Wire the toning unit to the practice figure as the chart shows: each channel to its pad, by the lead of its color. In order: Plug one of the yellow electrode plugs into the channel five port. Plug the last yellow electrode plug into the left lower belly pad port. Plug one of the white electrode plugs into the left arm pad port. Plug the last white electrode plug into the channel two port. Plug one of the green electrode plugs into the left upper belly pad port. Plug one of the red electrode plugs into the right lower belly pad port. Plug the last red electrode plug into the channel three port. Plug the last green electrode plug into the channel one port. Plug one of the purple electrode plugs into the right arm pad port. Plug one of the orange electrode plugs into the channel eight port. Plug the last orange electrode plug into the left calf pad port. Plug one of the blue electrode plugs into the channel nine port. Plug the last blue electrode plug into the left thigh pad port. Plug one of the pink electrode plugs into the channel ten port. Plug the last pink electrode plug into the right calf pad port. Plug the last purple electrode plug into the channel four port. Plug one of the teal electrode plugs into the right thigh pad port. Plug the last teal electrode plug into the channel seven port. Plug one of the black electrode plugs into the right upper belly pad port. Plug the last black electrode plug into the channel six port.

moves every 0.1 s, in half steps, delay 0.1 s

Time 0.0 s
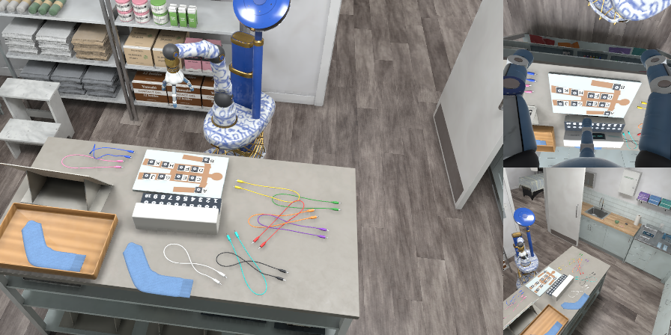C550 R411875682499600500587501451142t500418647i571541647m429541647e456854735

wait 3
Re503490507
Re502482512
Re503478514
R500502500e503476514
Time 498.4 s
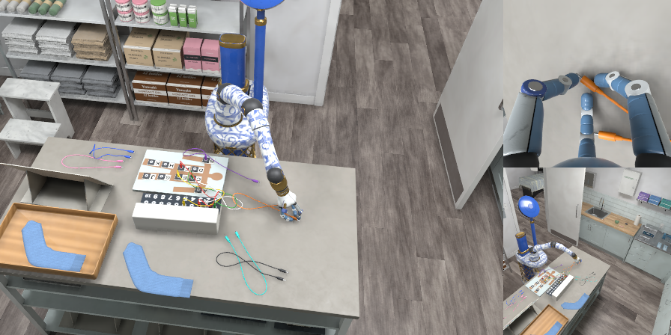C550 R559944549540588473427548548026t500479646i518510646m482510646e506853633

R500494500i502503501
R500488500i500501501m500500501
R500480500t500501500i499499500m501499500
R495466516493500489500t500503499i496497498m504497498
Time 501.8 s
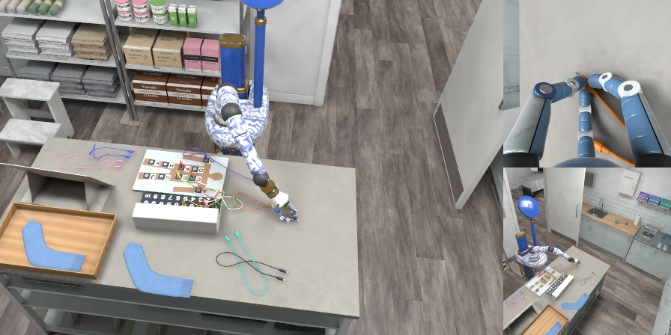C550 R557946549562571466438571534006t500489646i511502645m489503645e482854625

R500508500t500521486i471488478m529487478
hold
R500506500t500517489m527490480
R500496500
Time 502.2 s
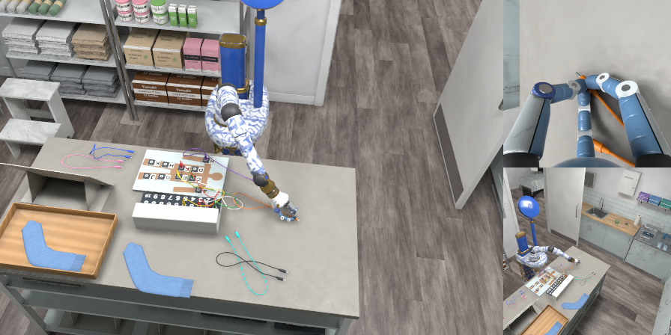C550 R558946549563570466438571534002t500493643i510500644m490500644e482855625

R500484500t500517489
R500474500
R500474500m527489479
R500484500
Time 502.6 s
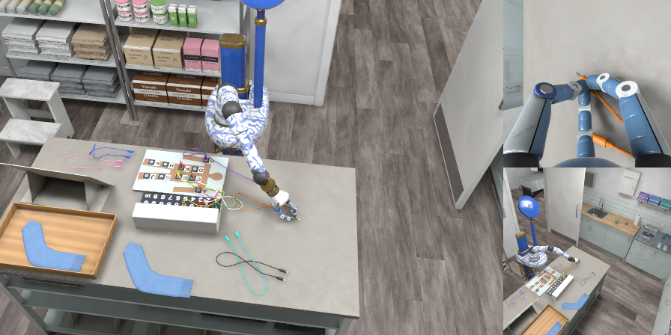C550 R558942549562571467438571534001t500494642i510501644m490501644e483851627

hold
hold
R498470502
R494438504
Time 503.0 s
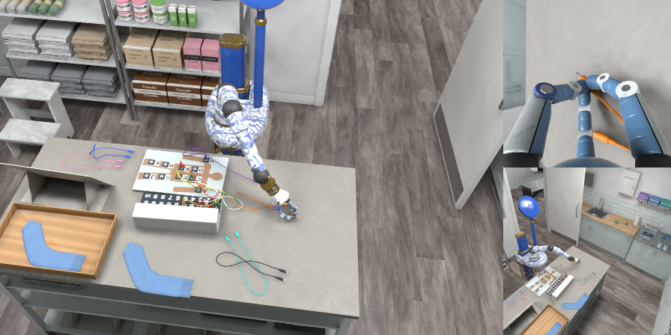C550 R557939549562571467438571534001t500494642i510501644m490501644e484849628

R481418516500502500500
R468408525500504500500
R455408536500506500500
R447414543500508500500
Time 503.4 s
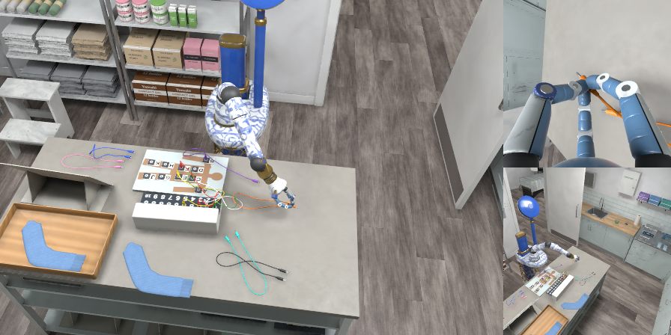C550 R552922553562570465439571535001t500494642i510501644m490501644e482838635

R440420547500510502500
R436426550502512502500
R434428552502514500500
R432428552500514500500
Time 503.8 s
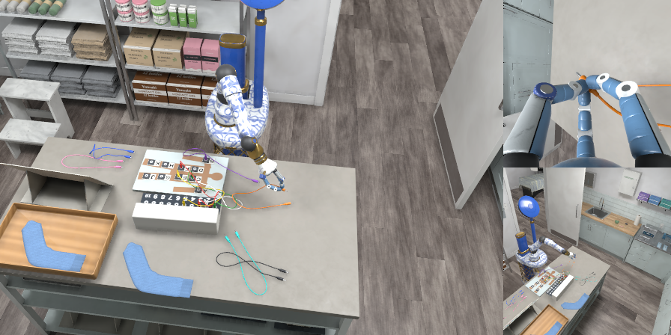C550 R537902565557570458443571541001t500494642i510501644m490501644e474818657

R432428550498516498500
R432428548498516494500
R429428544495518492500
R429426540491518491500
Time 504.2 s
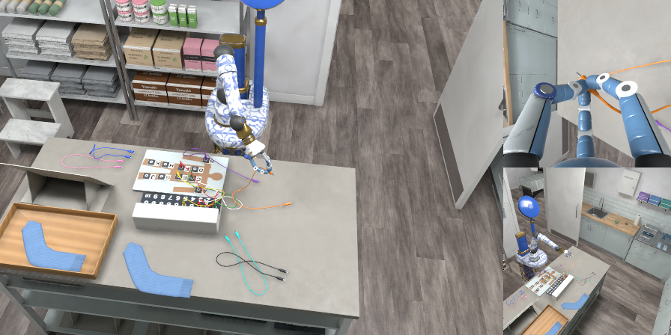C550 R521886576554566448452575546001t500494642i510501644m490501644e472809679

R429424538487518489500
R429424534487518487500
R430422530487518487500
R432418526485516487500
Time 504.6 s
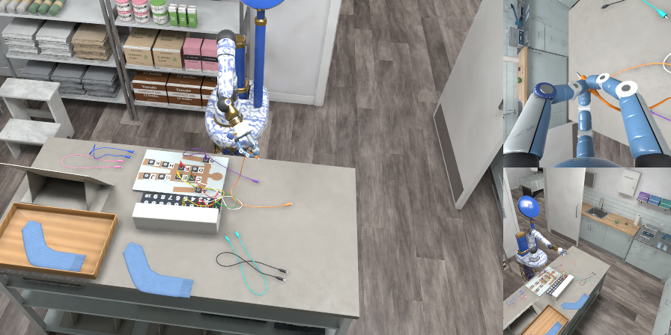C550 R506869583551555434466584543001t500494642i510501644m490501644e475806701

R436414523481512488500
R439410519481508486500
R447404514481504486500
R457400510481500488500e514504523
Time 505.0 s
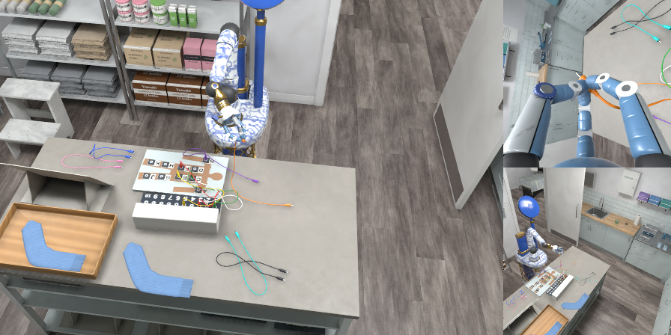C550 R493848588552539424478592533001t500494642i510501644m490501644e478807713

R464398505479500486500
R472396502479500486500
R480394500481500488500
R486392497481500488500
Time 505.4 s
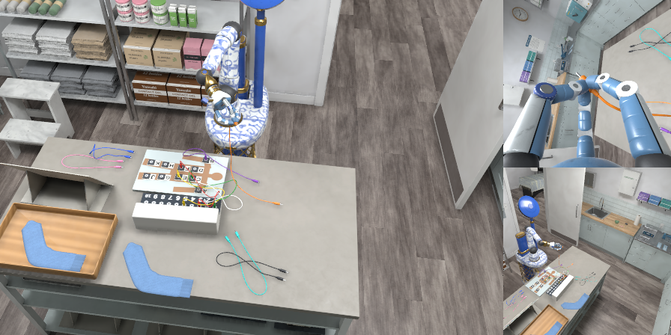C550 R486825589555523419487597519001t500494642i510501644m490501644e479808716

R490392495481500488500
R492392497483500487500
R496392496483500487500
R498398498485500489500
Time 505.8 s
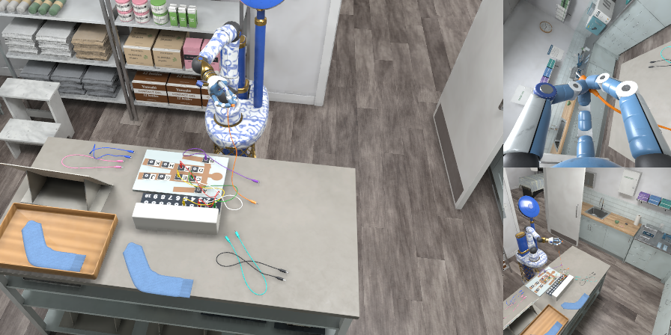C550 R485800588556507417496600506001t500494642i510501644m490501644e478807715

R498438500
R500480500496500496500
hold
R500500498
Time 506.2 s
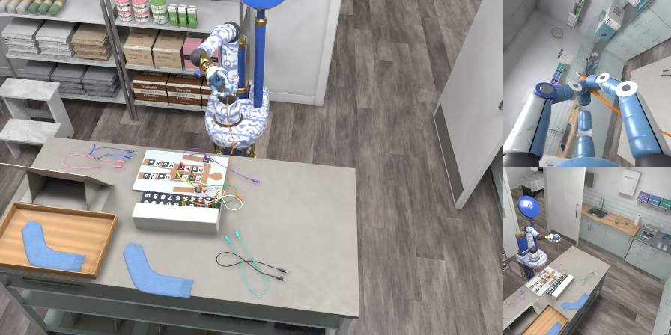C550 R485792588556502417499600502001t500494642i510501644m490501644e478807714

hold
hold
hold
hold
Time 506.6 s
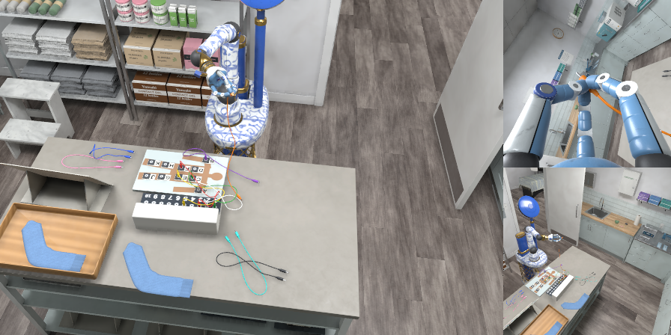C550 R485792588556502417499600502001t500494642i510501644m490501644e478807714

hold
hold
hold
R500454498496500498500
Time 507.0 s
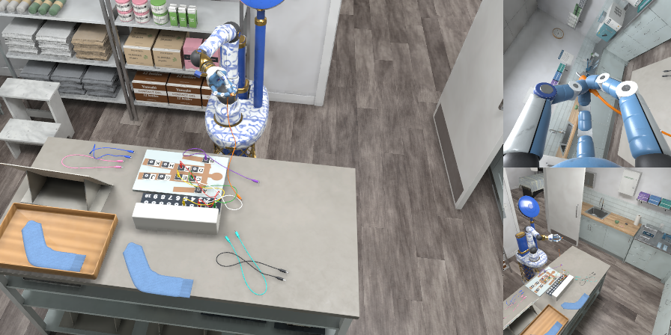C550 R485792588556502417499600502001t500494642i510501644m490501644e478807714

R498406496492498495500
R500392498491498493500
R502390502491500493500
R502396504492500495500
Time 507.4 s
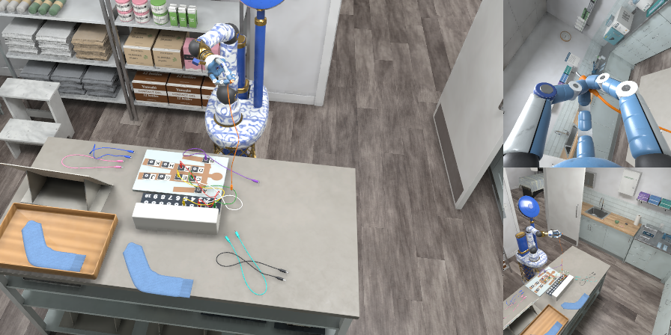C550 R485769588557496418503600496001t500494642i510501644m490501644e476806708

R502412502492500495500
R500448500
hold
R500496502
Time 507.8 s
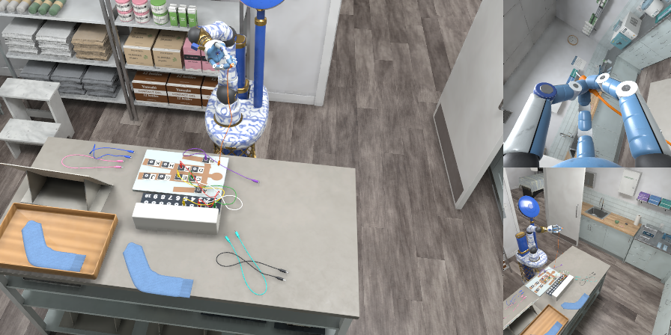C550 R485757588557492418504600493001t500494642i510501644m490501644e474806703

hold
hold
hold
hold
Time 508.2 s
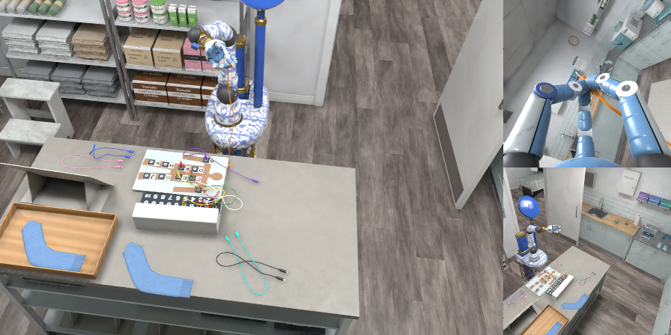C550 R485757589557491418505600493001t500494642i510501644m490501644e474806704

hold
hold
hold
hold
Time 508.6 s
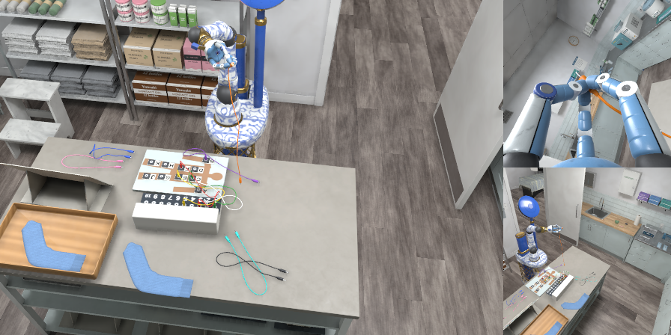C550 R485757589557491418505600493001t500494642i510501644m490501644e474806704

hold
hold
hold
hold
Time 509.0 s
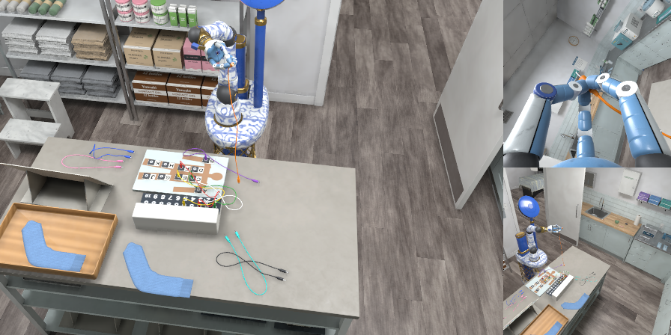C550 R485757589557491418505600493001t500494642i510501644m490501644e474806704

hold
hold
hold
hold
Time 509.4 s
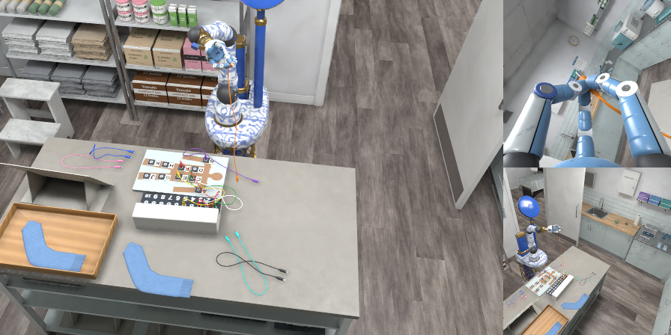C550 R485757589557491418505600493001t500494642i510501644m490501644e474806704

hold
hold
hold
hold
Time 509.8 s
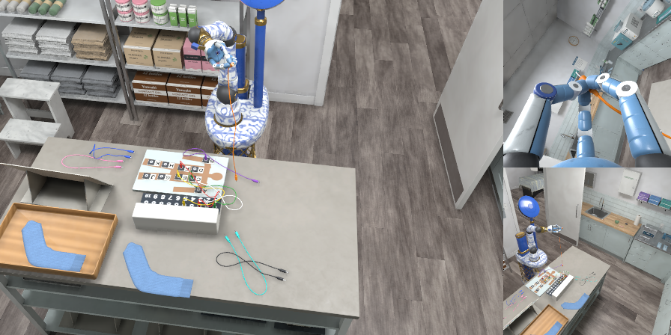C550 R485757589557491418505600493001t500494642i510501644m490501644e474806704

hold
hold
hold
hold
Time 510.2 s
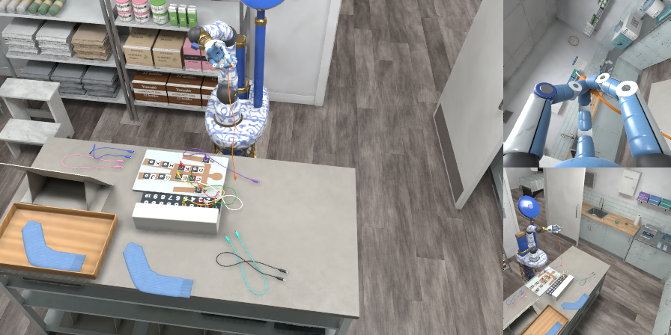C550 R485757589557491418505600493001t500494642i510501644m490501644e474806704

hold
hold
hold
hold
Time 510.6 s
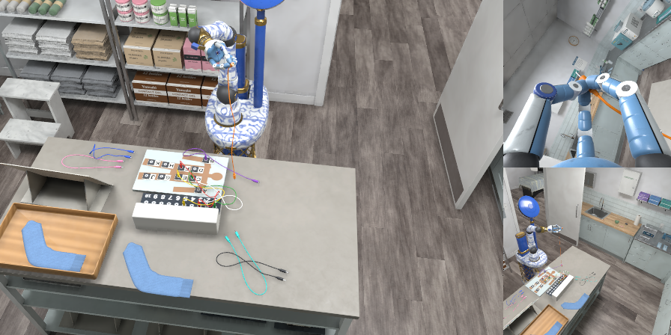C550 R485757589557491418505600493001t500494642i510501644m490501644e474806704

hold
hold
hold
hold
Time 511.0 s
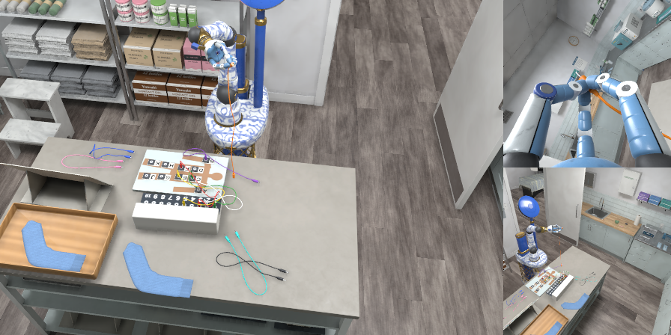C550 R485757589557491418505600493001t500494642i510501644m490501644e474806704

hold
hold
hold
hold
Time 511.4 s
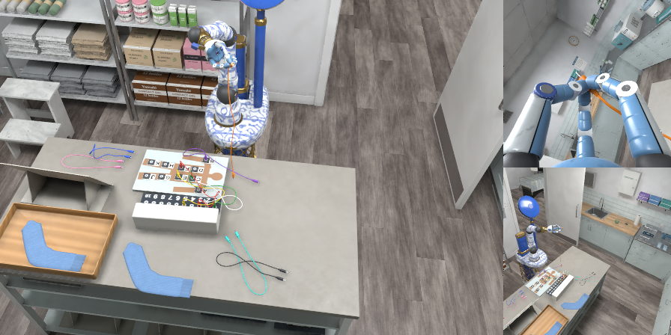C550 R485757589557491418505600493001t500494642i510501644m490501644e474806704

hold
hold
hold
hold
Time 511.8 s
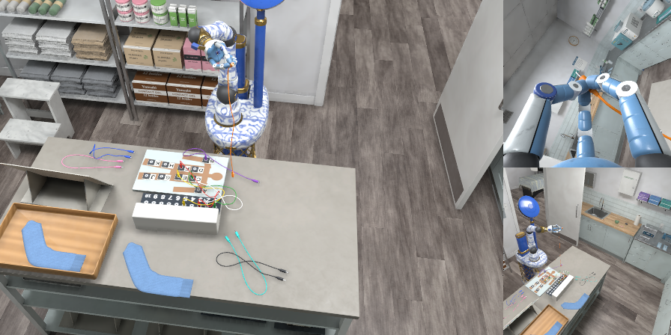C550 R485757589557491418505600493001t500494642i510501644m490501644e474806704

hold
R521504488
R542508478502498502500
R550512476504496504500
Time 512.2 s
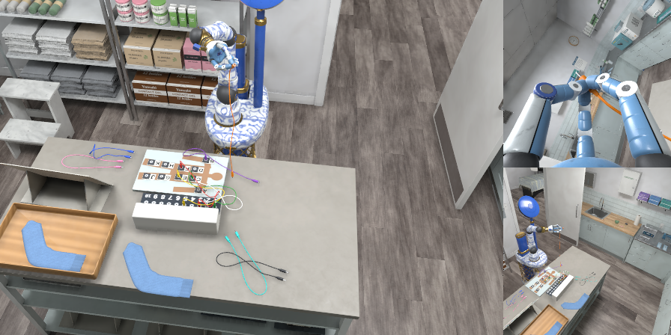C550 R490758586557492418504600493001t500494642i510501644m490501644e474806703

R546510476504496504500
R546510476504494504500
R548510476504494504500
R548510476506494503500
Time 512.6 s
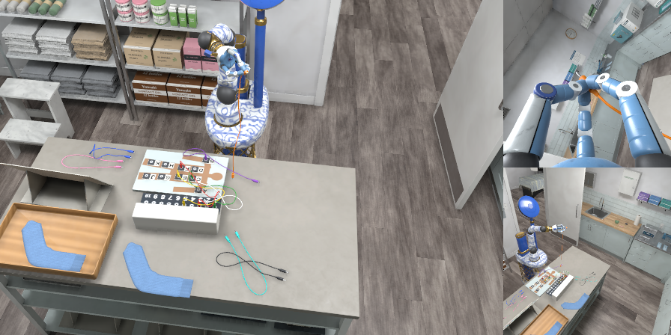C550 R500761580561497420502600497001t500495642i510501644m490501644e473806698

R548510478506492503500
R546510476504492504500
R546510476504492504500
R548510476506492505500
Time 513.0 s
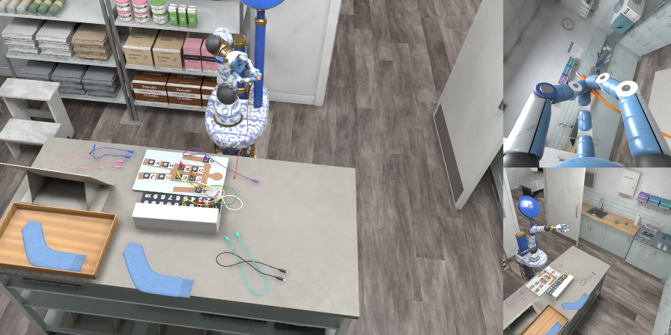C550 R511763575565502424498600501001t500495642i510501644m490501644e472807690

R548510476506494505500
R546510476504494504500
R546510476502494502500
R548510476502496502500
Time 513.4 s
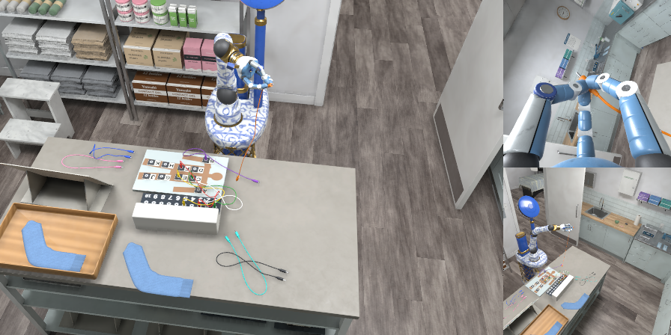C550 R522766570568507427495600505001t500495642i510501644m490501644e472809680

R546514478502498502500
R527532488
R506554498
R498568502
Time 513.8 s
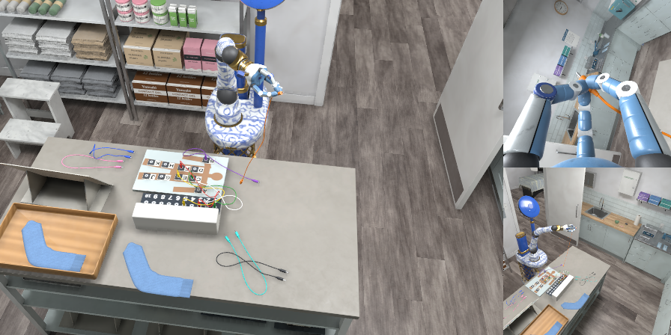C550 R528773567569508428494600506001t500495642i510501644m490501644e473808681

R498576500
R500580498
R498572500
R498544500
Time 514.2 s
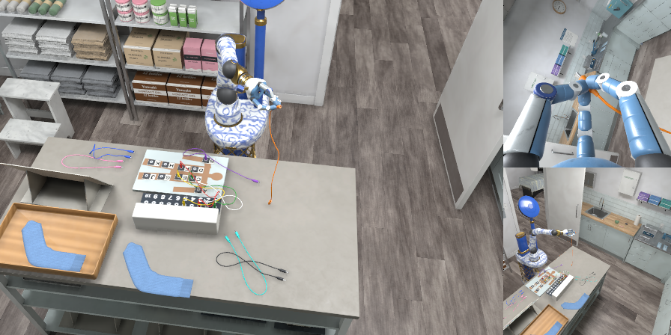C550 R528790566569508428495600505001t500495642i510501644m490501644e473807688

hold
hold
R500500502
hold
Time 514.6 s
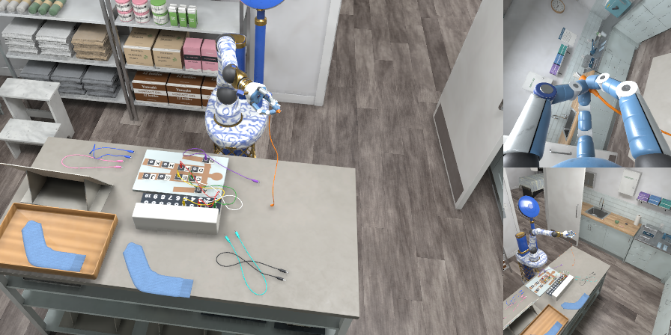C550 R528792566569508428494600506001t500495642i510501644m490501644e473807689

hold
hold
hold
hold
